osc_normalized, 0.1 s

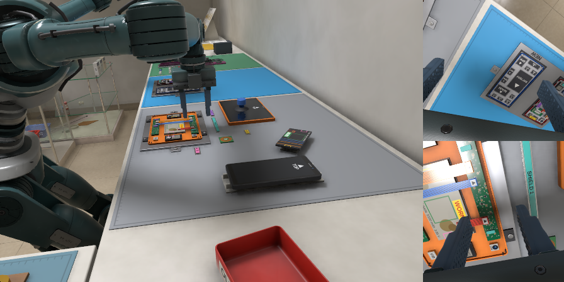R 411 -212 904, 0 1 -100, 94 -35 0, 52. L 402 111 1078, 0 0 -100, 0 100 0, 110. Base. Camera 99 -934 1179, 40 82 -42, 89 -46 -6

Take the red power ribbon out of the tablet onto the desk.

[-0.058, -0.004, -0.033, 0.000, 0.000, 0.000, 0.03, 0.000, 0.000, 0.000, 0.000, 0.000, 0.000, -1.00, 0.000, 0.000, 0.000]
